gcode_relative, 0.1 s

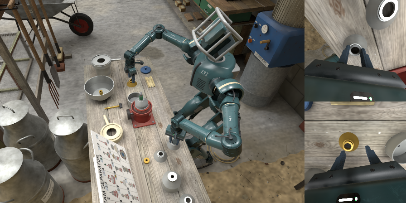R 493 -320 796, 0 0 -100, -23 97 1, 60. L 345 264 755, 1 0 -100, 78 -63 1, 32. Base. Camera 654 885 1854, -18 -65 -74, -97 25 1

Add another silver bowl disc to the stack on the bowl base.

T1 G91 G1 X-0.3 Y-7.7 Z-0.8 A0.2 B-0.1 C-1.9 S60.3
T2 G91 G1 X0.0 Y0.0 Z0.0 A0.0 B0.0 C0.0 S22.5
